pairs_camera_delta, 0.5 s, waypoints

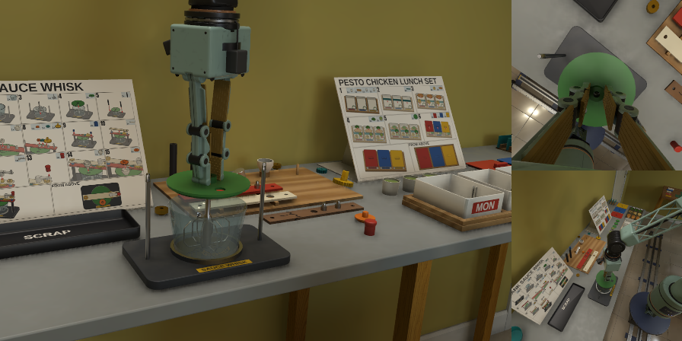R -82 -4 980, -5 96 28, 52 -22 83, 26. Base. Camera 1303, 6 -96 -28

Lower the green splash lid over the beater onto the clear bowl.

position x=-2 y=+38 z=+11 rotation rx=+0.2 ry=+0.0 rz=+0.1 grip=-26 | base forward=-1 left=+0 turn_left=+0.0
